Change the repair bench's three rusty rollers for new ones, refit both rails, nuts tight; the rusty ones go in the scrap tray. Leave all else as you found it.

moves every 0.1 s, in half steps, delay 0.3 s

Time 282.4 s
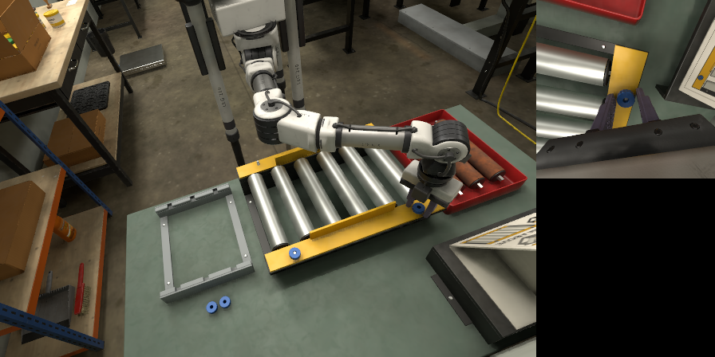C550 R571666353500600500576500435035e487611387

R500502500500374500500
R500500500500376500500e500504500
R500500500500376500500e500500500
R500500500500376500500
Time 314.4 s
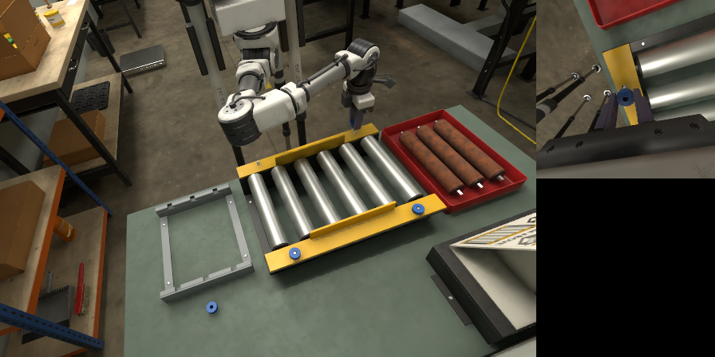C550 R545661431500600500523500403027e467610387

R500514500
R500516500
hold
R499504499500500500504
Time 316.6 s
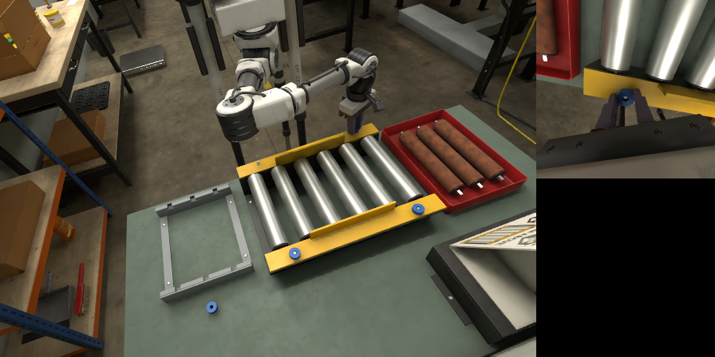C550 R546665431501600500413501451026e466605387

R500502497499626501500
R500502497500628503500e502466507
R499502499500628503500
R499502499500626503500e503464508
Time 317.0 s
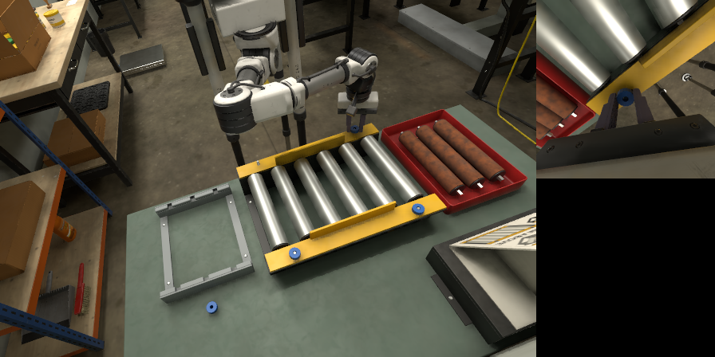C550 R546665431501600500407501537026e466599388

R499502499500626503500
R499502499500626503500
R499502499501628501500e501500501
R499502499501628501500
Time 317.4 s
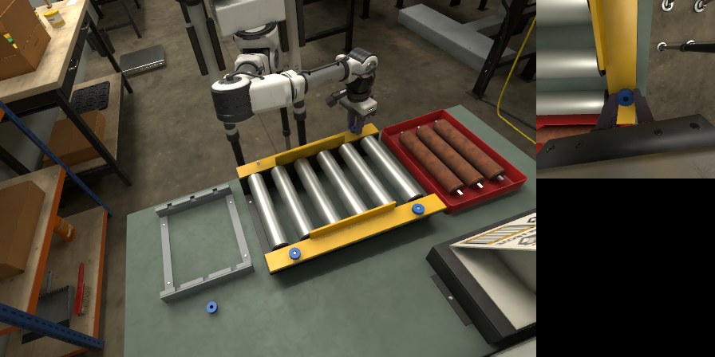C550 R546665431501600500471501596026e467592390

R499502499501626501500e500502500
R500502500501626501500e500508497
R500502500501626501500
R500502500501626501500
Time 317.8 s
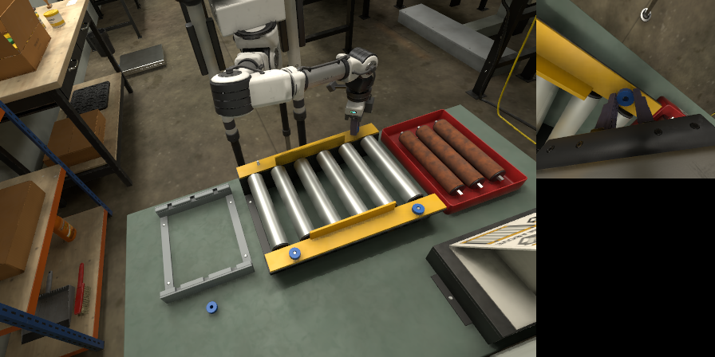C550 R546666431500600499558500582026e467591390

R500502500501626501500e499506499
R500502500500624500514
R500502500500606500509
R500502500500574503500
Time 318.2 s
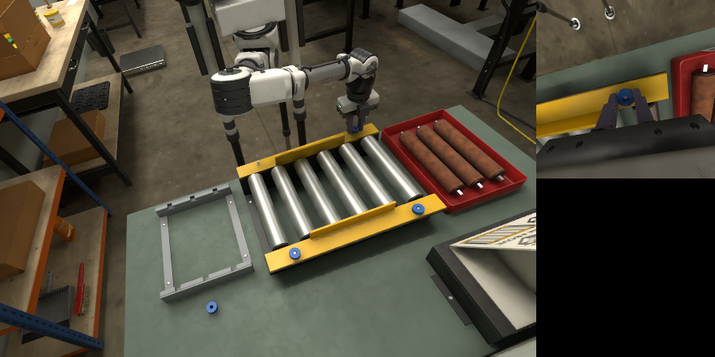C550 R546666431500600500599500517026e467590391

R500502500501502501500
R500502500500432500500e500516494
R501500501499390499500
R501500501499378499500
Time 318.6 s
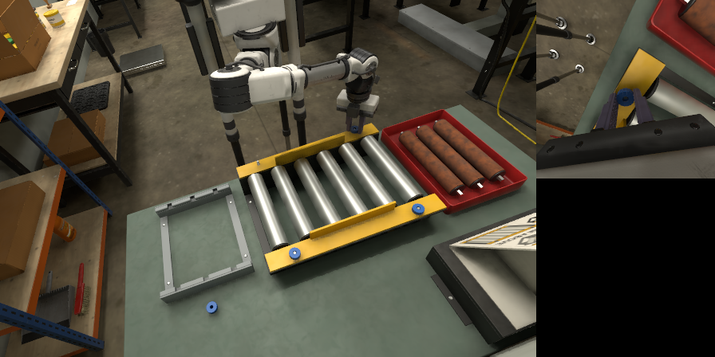C550 R546666431500600500584500445033e467590391

R500500500500376500500e500532492
R500500497500376500500
R501500499500374500500e501528493
R500500500500374500500
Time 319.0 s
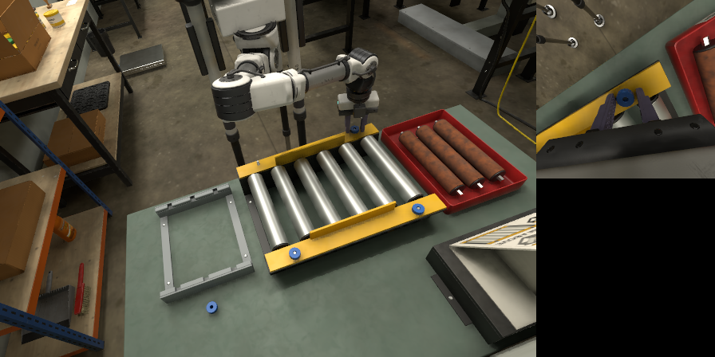C550 R546666431500600500600500508035e467595389

R500500500500376500500e504524496
R500500500500376500500
R500500500500374500500e500526494
R501500501501374499500
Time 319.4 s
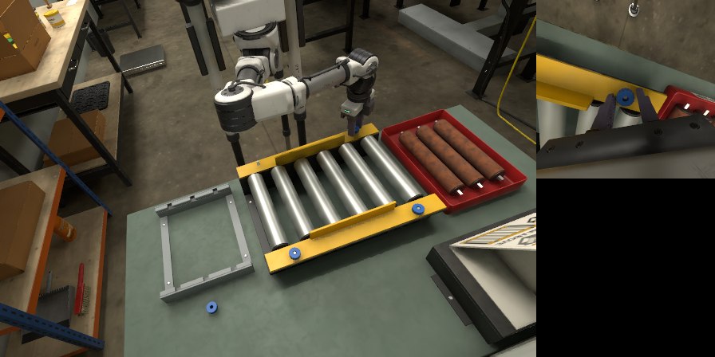C550 R546666431500600500556500583035e467601388

R500500500500376500500e503520497
R500500500499376499500
R500500500499374499500e500518497
R500500500501374499500
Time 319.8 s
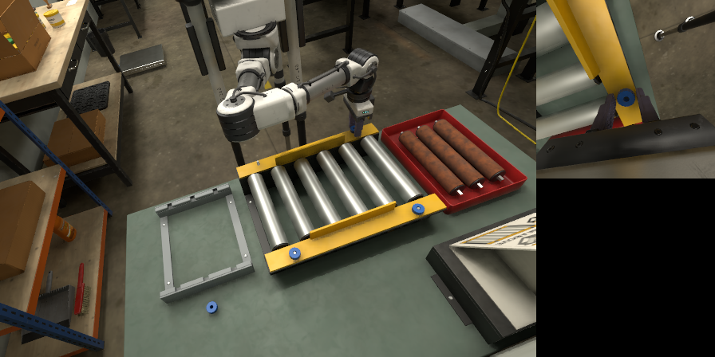C550 R546666431500600500470500595035e467607387

R500500500500374500500e500518497
R500500500500376500500
R499500501499376499500e503514500
R500500500499374499500
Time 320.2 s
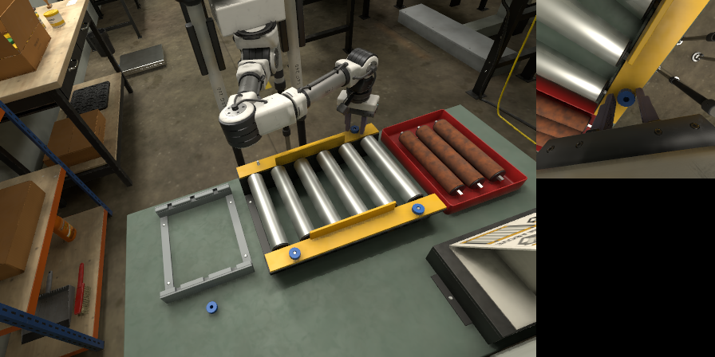C550 R546666431500600500407500536035e467612386

R500500500500374500500e506516500
R501500501500376500500
R500500500501376499500e500514500
R500500500501378499480
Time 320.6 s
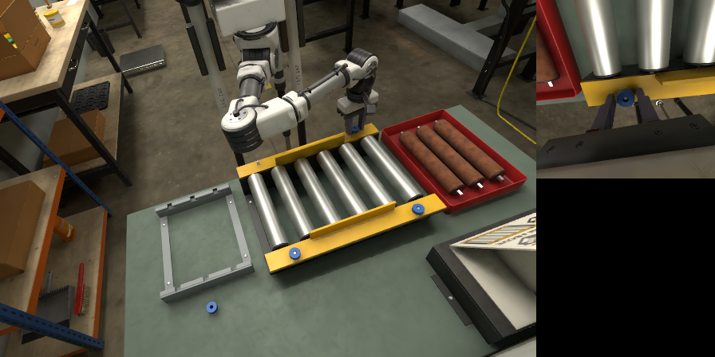C550 R546666431500600500420500440035e468616386

R500500500500396500500
R500500500500426500500
R500500500500498500500e496494499
R500500500500568500500
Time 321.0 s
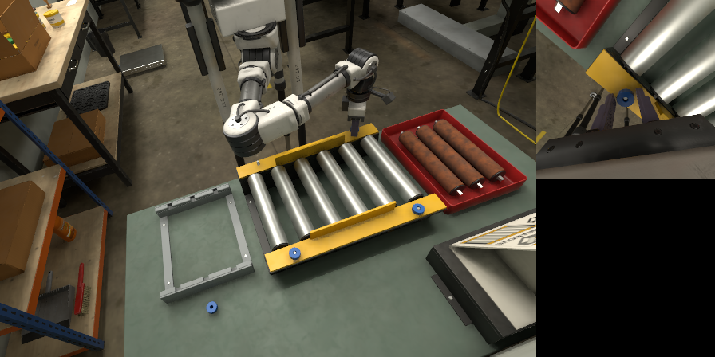C550 R546666431500600500485500401035e468619386

R500500500500610500500
R500500500500622500500e494484500
R500500500499624501500
R500500500499624501500
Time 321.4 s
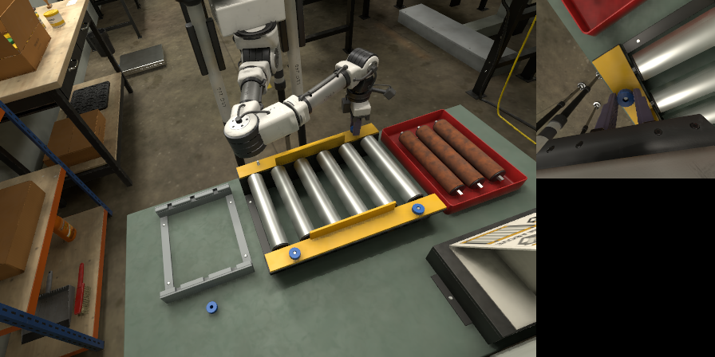C550 R546666431500600500493500400027e468619386

R500500500500626503500e500482500
R500500500501626501500
R500500500500626503500e497476500
R501500501500624503500
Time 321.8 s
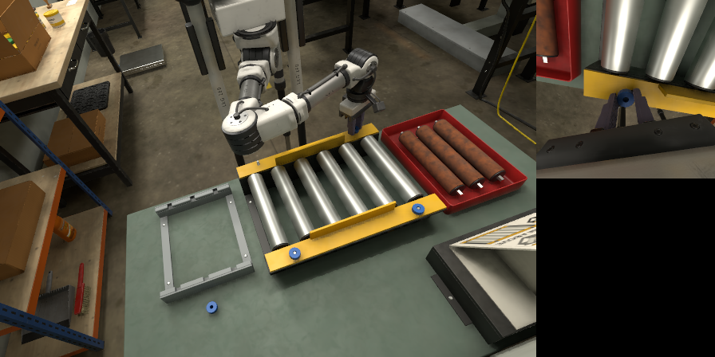C550 R546666431501600500413500451027e468615386

R501500501500626503500e500476500
R501500501501626501500
R501500501501626501500e500476503
R501500501501624501500
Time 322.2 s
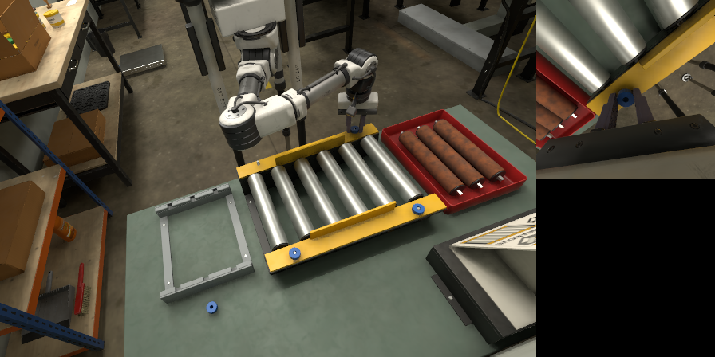C550 R546666431500600500404500527027e467612386

R503500500501624501500e500476503
R503500500501626501500
R503500500501626501500e502472504
R503500500501626501500
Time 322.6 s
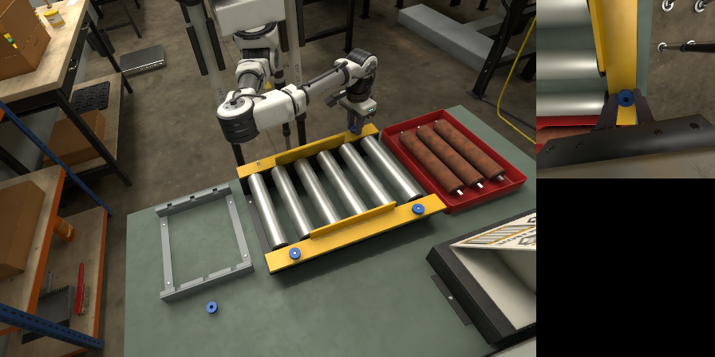C550 R546666431500600499461501592027e467607387

R503500500500626500500e500472506
R501500499500626500500
R501500499500626500500e499470507
R501500499500626500500
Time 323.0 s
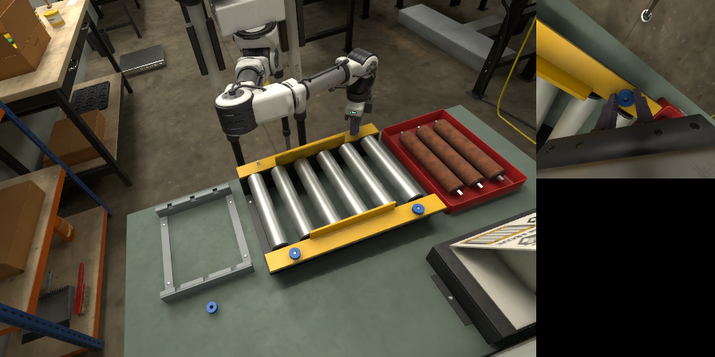C550 R546666431500600500548501588027e467602388

R501500499500626500500e497464509
R501500499500622500514
R501500499501604501508
R500500497501580501500e503478508
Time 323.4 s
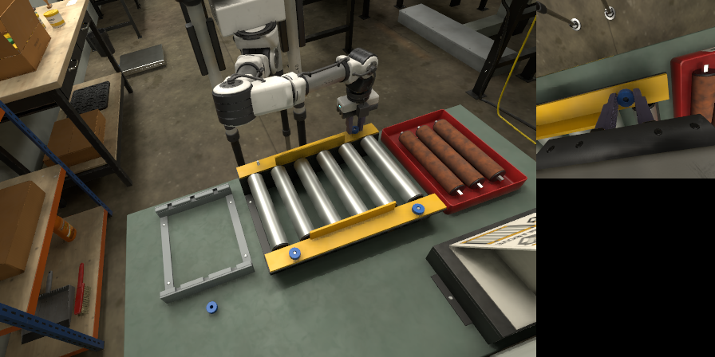C550 R546666431500600500599500517027e467596389

R500500497499546501500
hold
R500500500500502500500
hold
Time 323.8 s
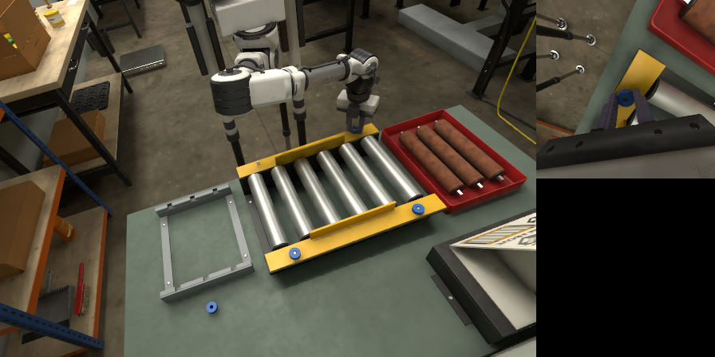C550 R546666431500600500581500442033e467589391

hold
hold
R500500500500456500500
R500500500500412500500e500524492
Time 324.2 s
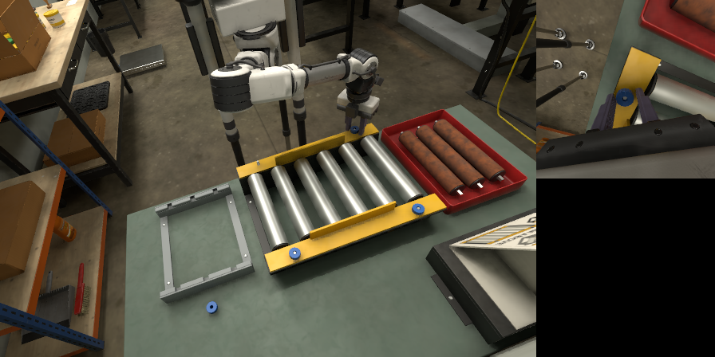C550 R546666431500600500579500439035e467589391

R500500500500386500500
R500500500500378500500e500530492
R501502501501374499500
R500500500500374500500e501530493
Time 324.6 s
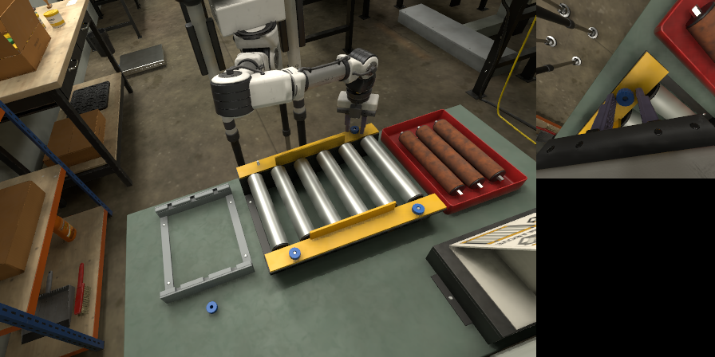C550 R546666431500600500599500485035e467593390

R500500500500376500500
R500500500500376500500e503526494
R500500500500376500500
R500500500500374497500e500524497
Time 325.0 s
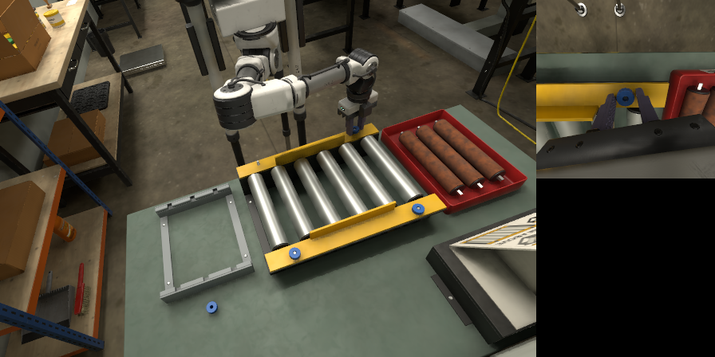C550 R546666431500600500580500560035e467599388

R500500500501374499500
R500500500500374500500e501522496
R500500500499376499500
R500500500499376499500e504520498
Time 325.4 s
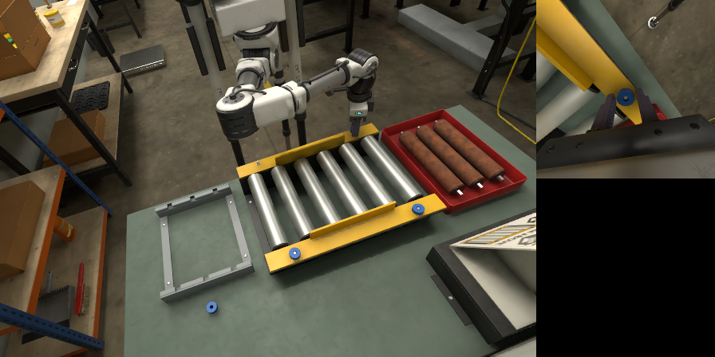C550 R546666431500600500503500600035e467605387

R500500500500374500500
R500500500500374500500e504520498
R500502500500376500500e500518497
R500500500499376499500
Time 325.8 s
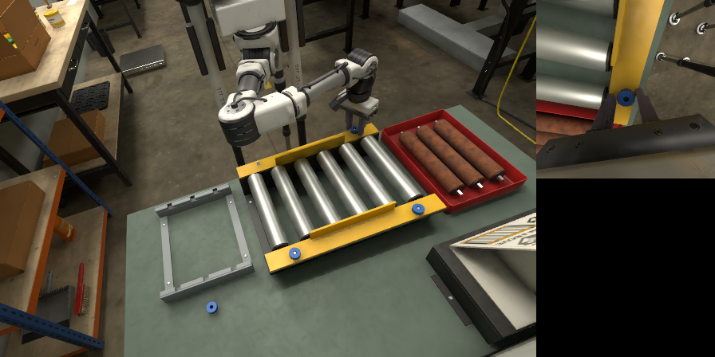C550 R546666431500600500417500556035e467611386

R500500500501374499500e499516499
R500500500500374500500
R500500500500376500500
R501500501500374497500e504516501
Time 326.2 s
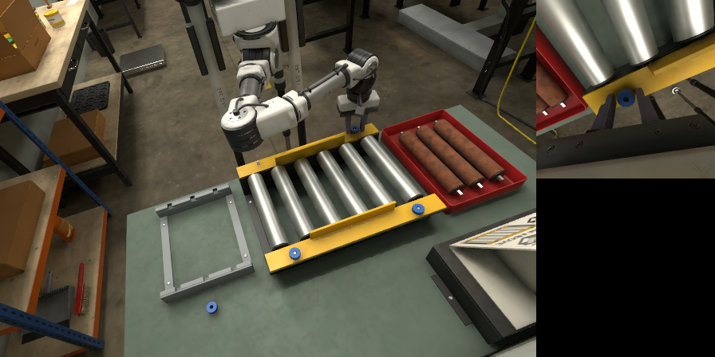C550 R546666431500600500405500470035e468615386

R500500500500374497500
R500500500500378500480
R500500500500396500500e503510500
R500500500500428500500
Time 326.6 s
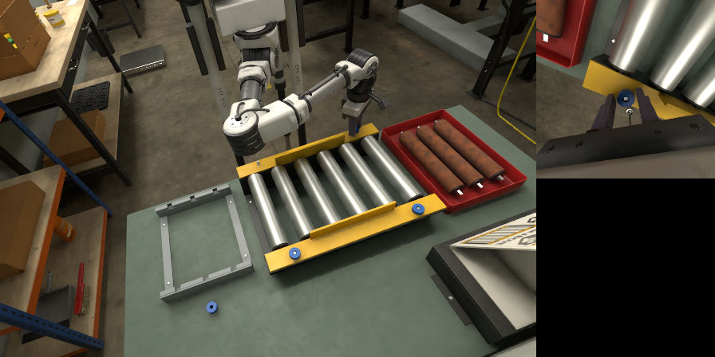C550 R546666431500600500465500406035e468618386

R499500499500498500500
R499500499500568500500
R499500499500610500500e499486499
R500500500500624500500
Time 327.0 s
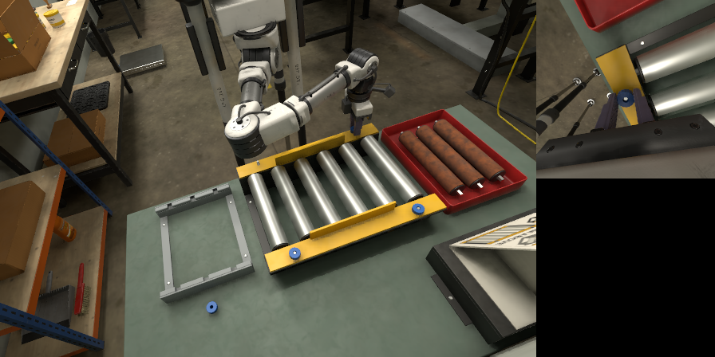C550 R546666431500600500515500401026e469620386

R499500501500626500500e494480500
R499500501501624501500
R499500501501624501500e499482501
R499500501501626501500
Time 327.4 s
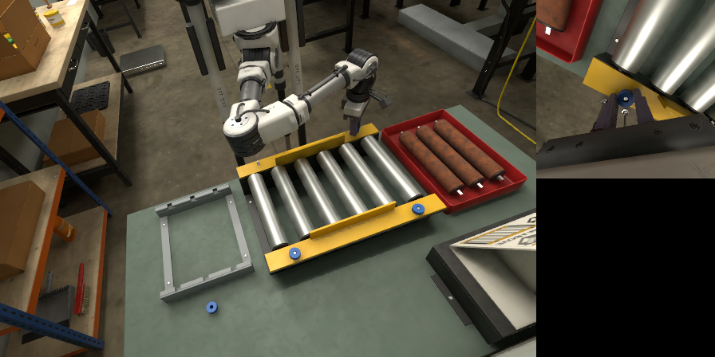C550 R546666431500600500442500418026e468618386

R500500503501626501500e499476501
R500500503500624503500
R501500501501624501500
R501500501501626501500e503478503
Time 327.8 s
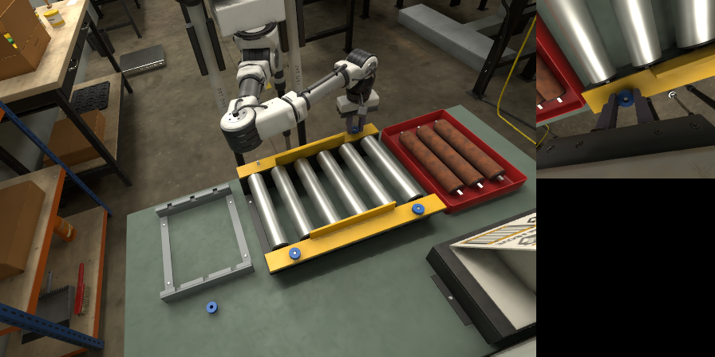C550 R546666431501600500400501494026e467615386

R501500501501626501500
R501502501501626501500
R503502500501626501500e499478501
R503502500501626501500
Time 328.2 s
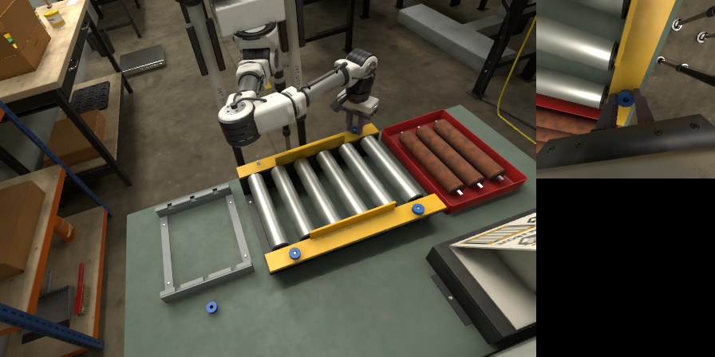C550 R545666431500600499433501574026e467610387

R503502500501626501500e502474504
R503502500500624500500
R504502498500624500500e499474504
R504502498500626500500
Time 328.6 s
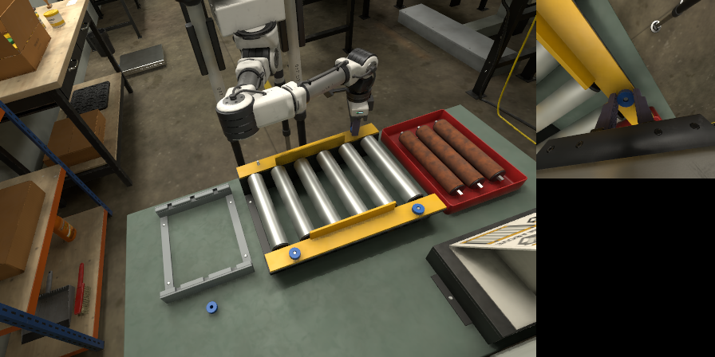C550 R545666431499600499517501599026e467605387

R503502497500626500500e499470507
R503502497500626500500
R503502497499626501500e503466508
R501502496499622501514
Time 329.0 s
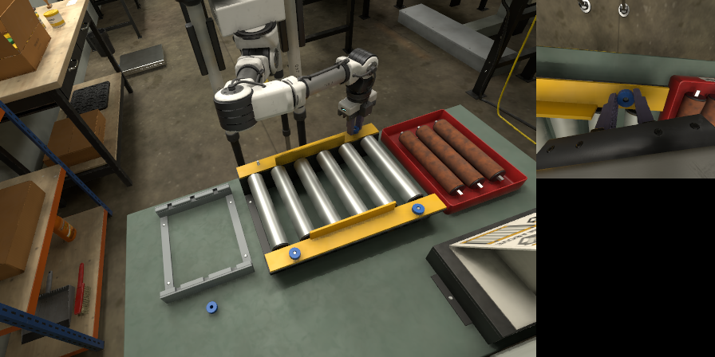C550 R546666432500600500588500548026e467600388

R501502496499604501509
R500502497499574501500e502476507
R500502497499502501500
R500502497500432500500
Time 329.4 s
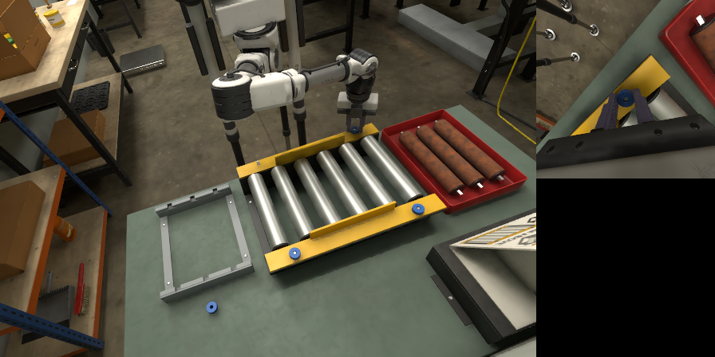C550 R546666432500600500590500457026e467593390

R500500497500390500500e500528492
R500500497500378500500
R500502497499374499500e503528494
R501502499500372500500
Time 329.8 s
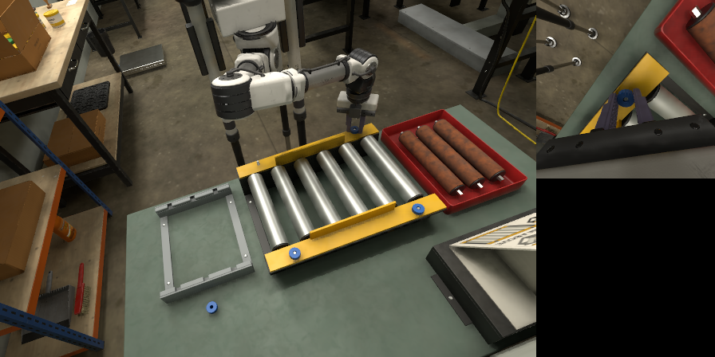C550 R546666432500600500597500474026e467593390

R500500500500374500500e503526494
R500500500500376500500
R500500500499374499500e500524494
R500500500500374497500
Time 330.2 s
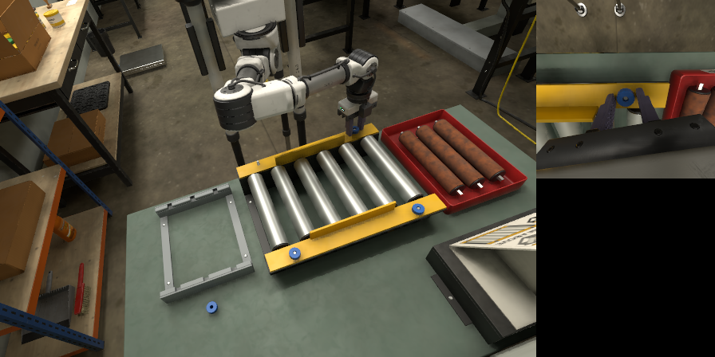C550 R546666431500600500573500568035e467601388

R500500500500374500500e501524496
R500500500500376500500
R500500500500376500500e503520497
R500500500500376500500
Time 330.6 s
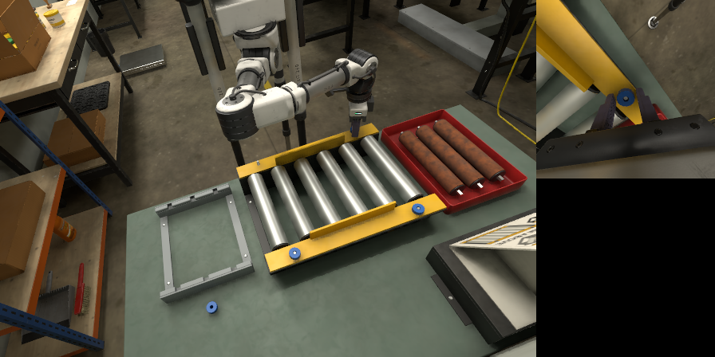C550 R546666431500600500503500600035e467605387

R500500500499374499500e500518497
R501500501500374497500
R500500500500374500500e500518497
R500500500500376500500
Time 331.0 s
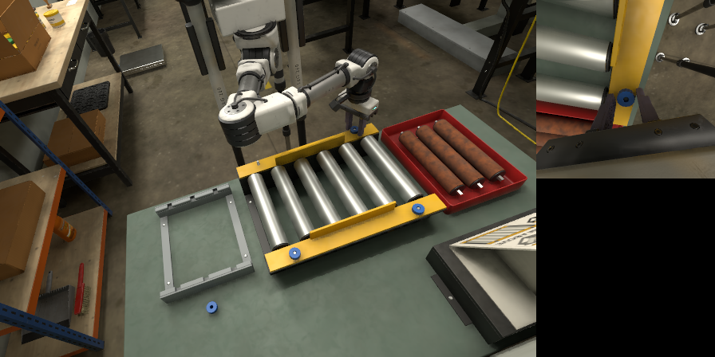C550 R546666431500600500424500565035e467610387

R500500500500376500500e501512499
R500500500499374499500
R500500500499374499500
R501500501501374499500e503516500
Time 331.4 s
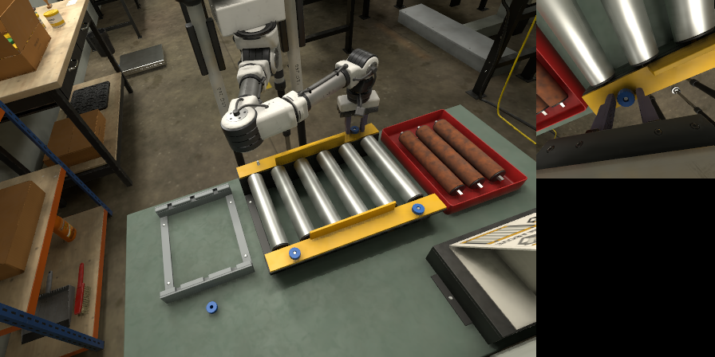C550 R546666431500600500402500481035e468614386

R500500500500376500500
R500500500500378500480
R500500500500396500500e501510499
R500500500501420499500
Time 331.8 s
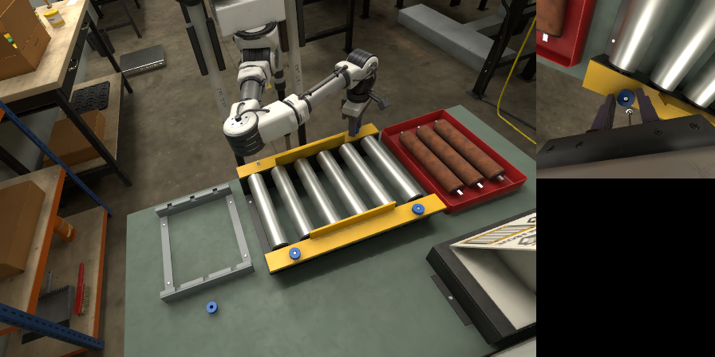C550 R546666431500600500454500411035e468618386

R500500500501454499500
hold
hold
hold
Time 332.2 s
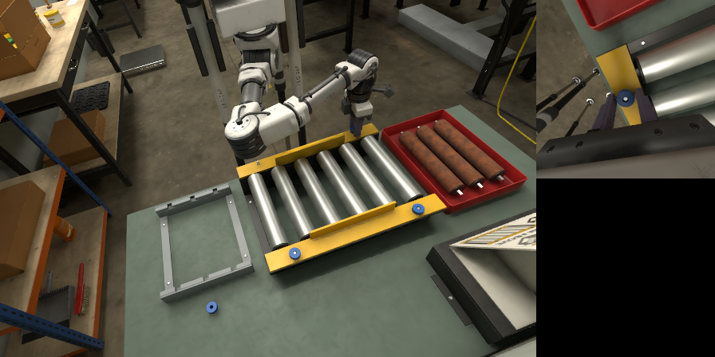C550 R546666431500600501522500402027e468621386

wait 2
R500500500500544500500
R500500500499588501500e499484499
R500500500499614501500
R500500500499622501500
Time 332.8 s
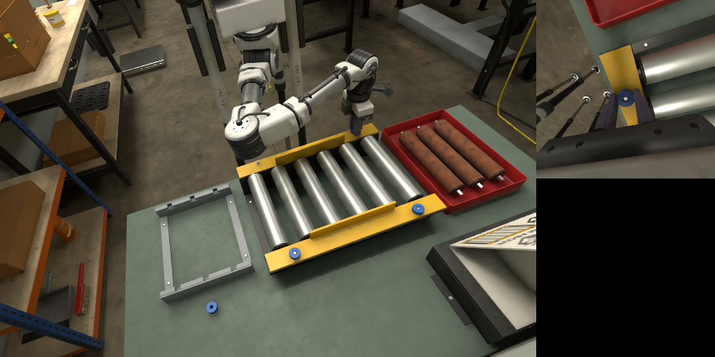C550 R546666431500600500523500403027e468621386

R500500500499624501500e499484499
R500500500500624503500
R500500500500626503500e500478500
R500500500501626501500
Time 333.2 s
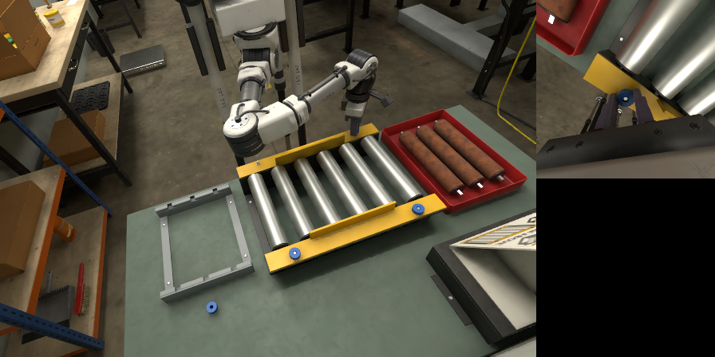C550 R546666431500600500452500412027e468618386

R500500500501626501500e500478503
R500500500500626503500
R501500501500626503500e500476500
R501500501500624503500
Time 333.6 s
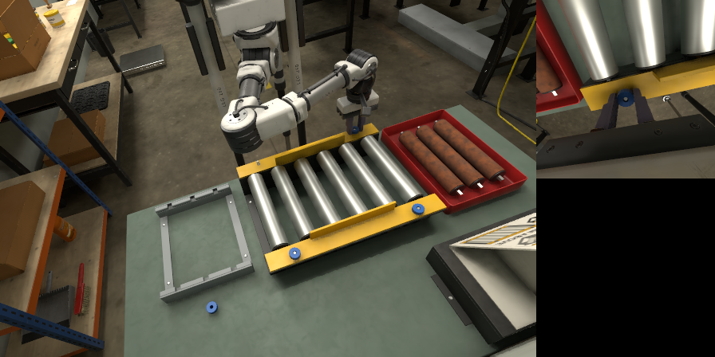C550 R546666431501600500401501483027e467615386

R501500501501624501500
R501500501501626501500e500476503
R503500500501626501500
R503500500501626501500
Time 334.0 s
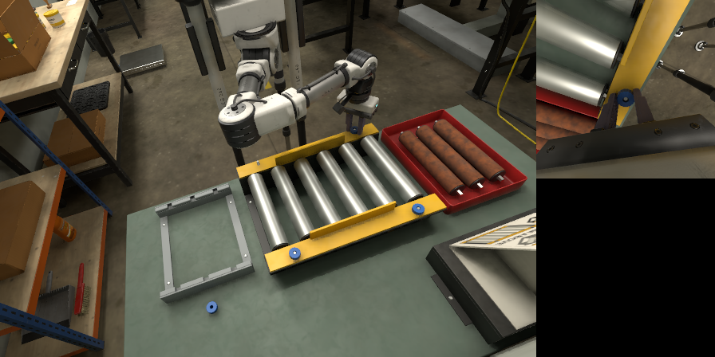C550 R546666431500600500425501566027e467610387

R503500500501626501500e500476503
R503500500501626501500
R501500499500626500500e500472506
R501500499500626500500
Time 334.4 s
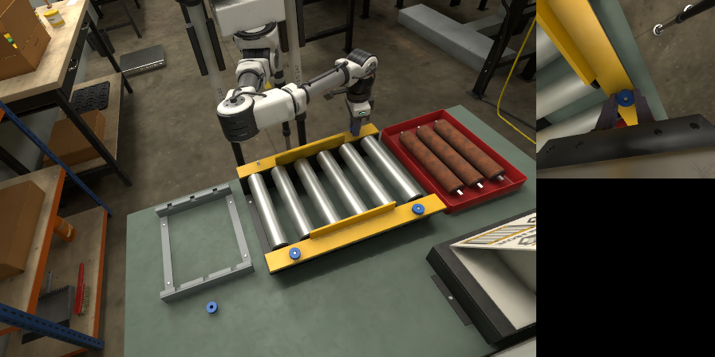C550 R546666431500600499517501599026e467605387

R501500499500624500500e497470506
R501500499500624500500
R501500499500626500500e500468508
R501500499500622500515
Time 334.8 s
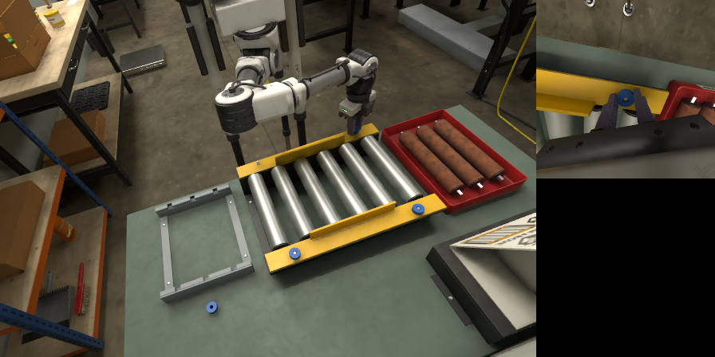C550 R546666431500600500588500548026e467599388

R501500499500604500508e500470508
R501500499501574501500
R499500499501502501500
R500500500500432500500
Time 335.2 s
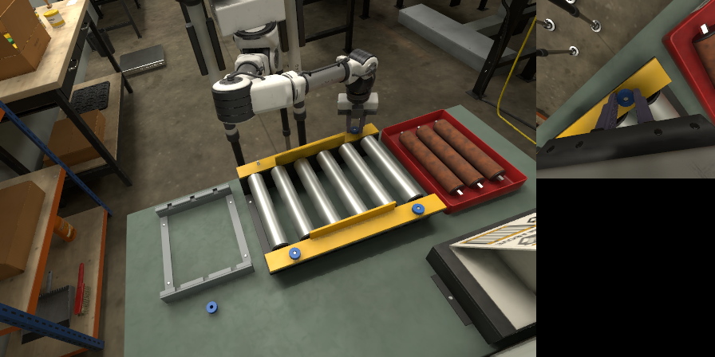C550 R546666431500600500596500473026e467595389

R500500500499392499500e501526493
R500502500499378499500
R500500500500374500500e498524493
R500500500500374500500
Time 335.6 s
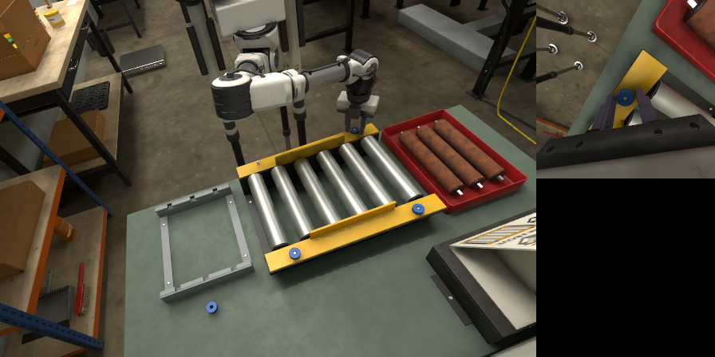C550 R546666431500600500594500465034e467594389

R500500500500376500500
R500500500500376500500e500524494
R500500500500376500500
R500500500500374500500
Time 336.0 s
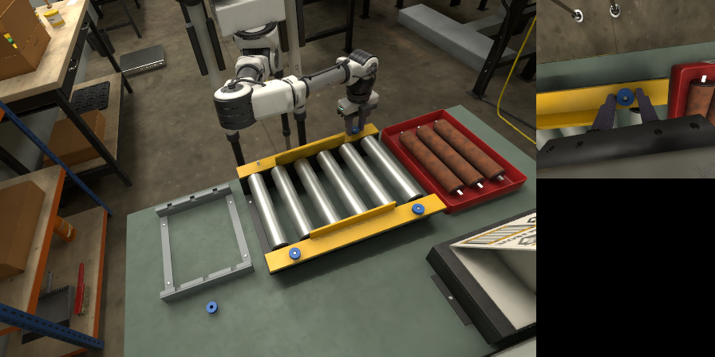C550 R546666431500600500586500551034e467600388

R501500501501374499500e503524497
R500500500501374499500
R500500500499376499500e500518497
R500502500499376499500
